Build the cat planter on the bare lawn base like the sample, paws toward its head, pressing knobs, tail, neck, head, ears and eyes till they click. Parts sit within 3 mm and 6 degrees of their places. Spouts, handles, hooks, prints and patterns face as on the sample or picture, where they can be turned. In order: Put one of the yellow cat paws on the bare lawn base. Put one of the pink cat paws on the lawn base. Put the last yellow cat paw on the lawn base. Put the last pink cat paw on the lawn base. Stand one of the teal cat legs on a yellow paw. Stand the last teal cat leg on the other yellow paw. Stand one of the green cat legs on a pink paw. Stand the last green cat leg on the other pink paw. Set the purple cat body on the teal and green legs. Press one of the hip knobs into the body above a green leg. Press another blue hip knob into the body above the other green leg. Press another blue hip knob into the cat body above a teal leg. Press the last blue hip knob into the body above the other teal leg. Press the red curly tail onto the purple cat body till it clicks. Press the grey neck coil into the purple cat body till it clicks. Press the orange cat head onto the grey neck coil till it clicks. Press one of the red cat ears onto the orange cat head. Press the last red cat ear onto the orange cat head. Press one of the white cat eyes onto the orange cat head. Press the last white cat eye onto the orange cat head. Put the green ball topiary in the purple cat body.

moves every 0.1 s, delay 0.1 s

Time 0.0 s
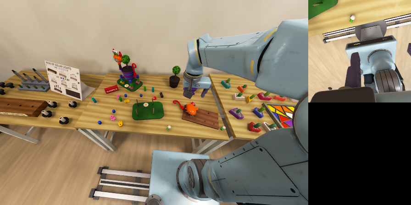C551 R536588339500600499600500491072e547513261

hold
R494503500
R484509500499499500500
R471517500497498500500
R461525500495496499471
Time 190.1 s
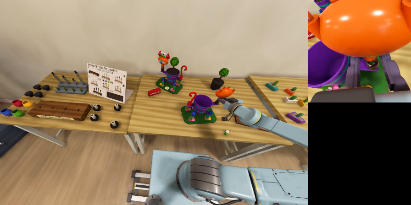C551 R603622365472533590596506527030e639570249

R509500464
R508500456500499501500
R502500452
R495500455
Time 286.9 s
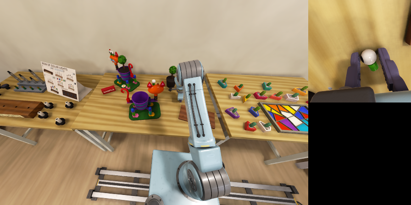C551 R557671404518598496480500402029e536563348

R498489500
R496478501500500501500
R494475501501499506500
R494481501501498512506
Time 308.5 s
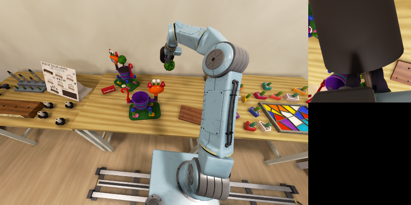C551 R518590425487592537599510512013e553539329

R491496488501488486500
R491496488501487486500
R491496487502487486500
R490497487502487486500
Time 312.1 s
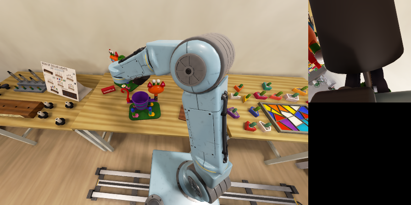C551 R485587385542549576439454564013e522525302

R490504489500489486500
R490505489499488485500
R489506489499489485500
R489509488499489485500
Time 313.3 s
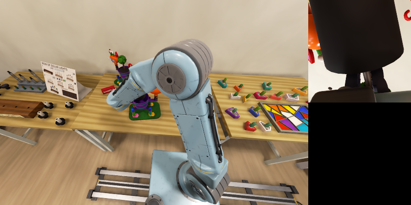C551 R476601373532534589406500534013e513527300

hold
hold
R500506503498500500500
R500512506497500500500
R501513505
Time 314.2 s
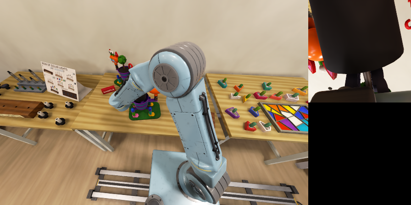C551 R477608375532537587406501534013e511530304

R500526500
R500530501
R499530500
R499525499
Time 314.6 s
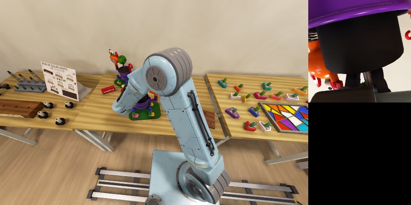C551 R476619375532537587406500534013e507535310

R501520501
R500512500
R500508500
R500504500
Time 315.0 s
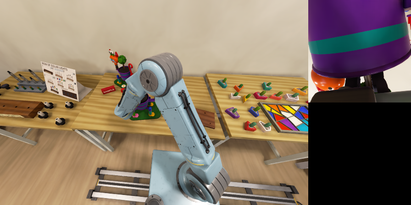C551 R476627375532537587406501534013e503540313

hold
hold
R500500500
R500501500500500500512
hold
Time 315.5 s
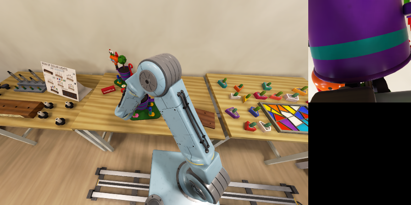C551 R476627375532537587406501534013e502540314

hold
hold
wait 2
R503499499
R505499497
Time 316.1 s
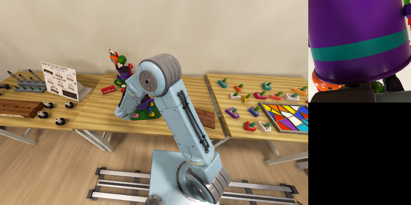C551 R477628375532537587406501534025e502540314

R501496490
R494493482
R489489472
R487486466
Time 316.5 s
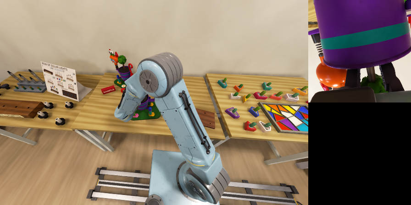C551 R477626370532537587406501534025e503538311

R487485465
R487486466
R489488472e499494486
R493492480
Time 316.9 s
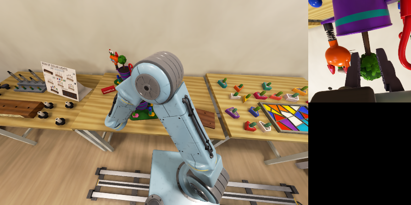C551 R470619354532536587406501534025e501533301

R497496491
hold
hold
hold
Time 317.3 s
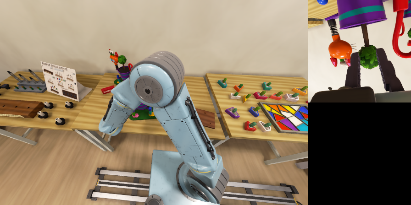C551 R469617350532536587406501534025e501533299

hold
R502503508
R505507516
R508510524
R510511530
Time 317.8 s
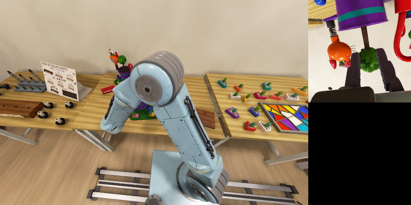C551 R470619353532537587406501534025e501534301

R511512531
R510512530
R507510524
R505508518
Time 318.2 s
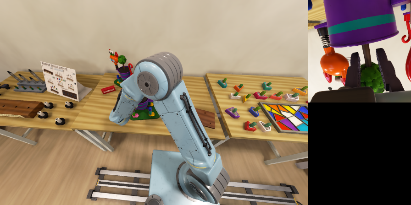C551 R474624367532537587406501534025e502537309

R503505513
R502503510
R500502505
hold
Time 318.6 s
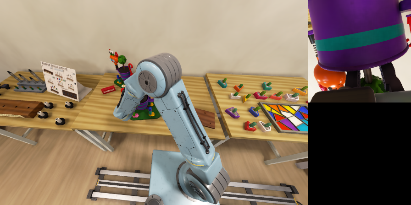C551 R476626373532537587406501535025e502540312

hold
R500500500500500500485
hold
hold
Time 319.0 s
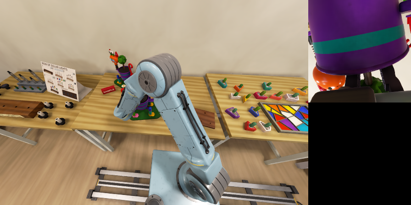C551 R476627373532537587406501534022e502540313

hold
R499500500500500500495
hold
hold
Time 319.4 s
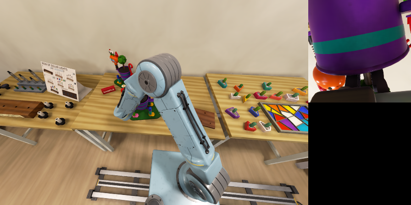C551 R476627373532537587406501535013e502540313

R500500500
hold
R500499500
R500498500
R501498499
hold
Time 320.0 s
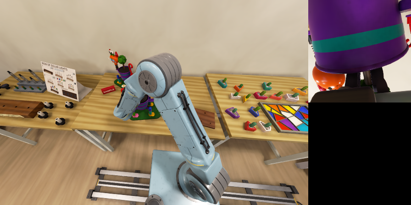C551 R476626373532537587406501534013e502540312

R501500499
hold
R500501500
R500501500
R500501500
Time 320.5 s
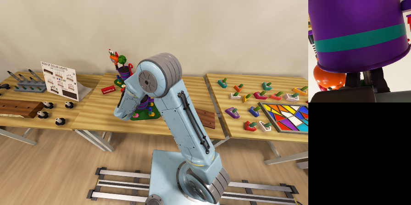C551 R476626373532537587406501535013e502539312

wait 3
R501499499
hold
R501500500500500500512
R501501500
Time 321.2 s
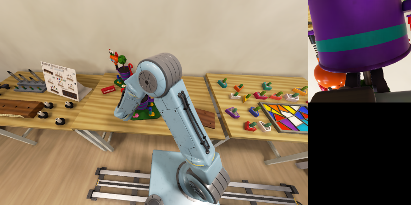C551 R476626373532537587406501534013e502539312

hold
hold
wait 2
R503500499
R504499497
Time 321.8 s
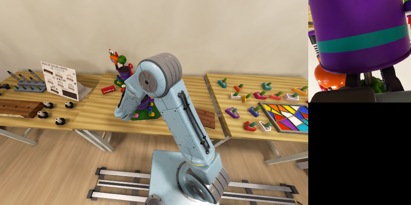C551 R477627373532537587406501535025e502539312

R501496490
R494493481e500494492
R488487471501499499500
R487482466503498497500
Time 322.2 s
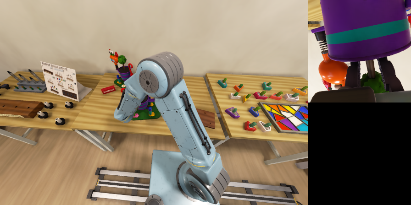C551 R476624367532536587406501534025e502537308

R489476472507496494500
R493471483510493491500
R495469490512492489500
R495468491512492489500
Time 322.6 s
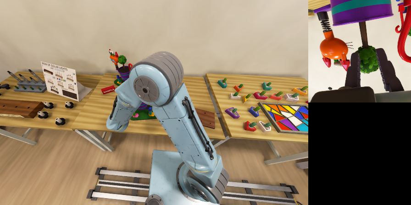C551 R472615357529525592404506528025e501533300

R494467491512492490500
R495468491512492490500
R496473492509494492500
R497479494506496494500
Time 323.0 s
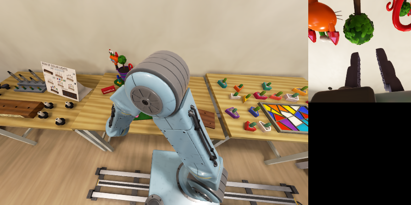C551 R470600353518502598403518517025e502528289

R498488497504498497500
hold
hold
hold
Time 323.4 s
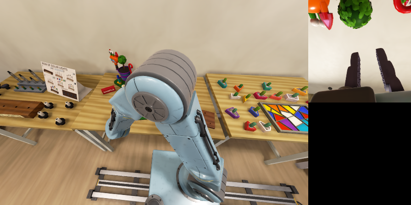C551 R469595351515497599403521516025e502527287

hold
hold
hold
hold
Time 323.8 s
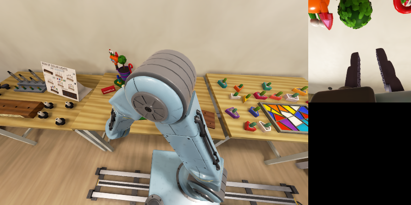C551 R469595351515497599403521516025e502527287

hold
hold
hold
hold
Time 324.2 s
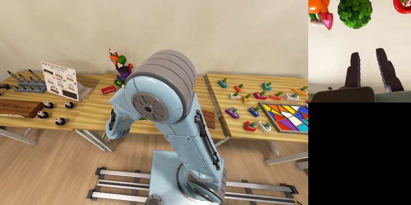C551 R469595351515497599403521516025e502527287

done
